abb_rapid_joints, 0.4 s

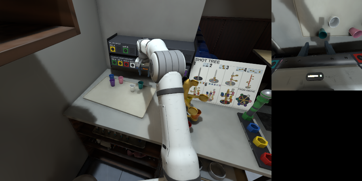R joints -2 39 66 -6 64 30, 752 -3 158, 19 -10 -98, 43 90 -1, 54. Torso joints 379. Base. Head -6 39. Camera 9 141 621, 77 -8 -63, -11 -99 0
MoveAbsJ [-1.6,39.2,65.7,-6.5,64.4,29.5], vmax, fine, tool0;
g_MoveTo 53.7;
Set_torso [378.9];
Set_base [0.0,0.0,0.0];
Set_head [-6.2,39.2];

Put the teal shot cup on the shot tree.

MoveAbsJ [-2.6,46.2,61.5,-5.0,61.4,23.3], vmax, fine, tool0;
Set_base [-0.1,0.0,0.0];
